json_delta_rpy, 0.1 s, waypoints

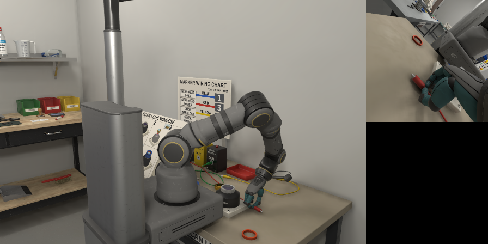R 342 -88 2, -3 3 -100, -99 12 4, 0, tips 15 31 90, 16 45 91, 5 37 62. Base. Camera -475 -679 531, 62 76 -21, 77 -64 0

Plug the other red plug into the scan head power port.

{"arm": {"position": {"x": 0.0, "y": 0.3, "z": 36.6}, "rotation": {"roll": -0.2, "pitch": -0.4, "yaw": -0.1}, "thumb": {"thumb_x": 0.7, "thumb_y": 7.2, "thumb_z": -2.6}, "index": {"index_x": 1.1, "index_y": -6.3, "index_z": -2.7}, "middle": {"middle_x": 0.0, "middle_y": -0.2, "middle_z": -3.0}}, "base": {"forward": 0.0, "left": 0.2, "turn_left": 0.0}}
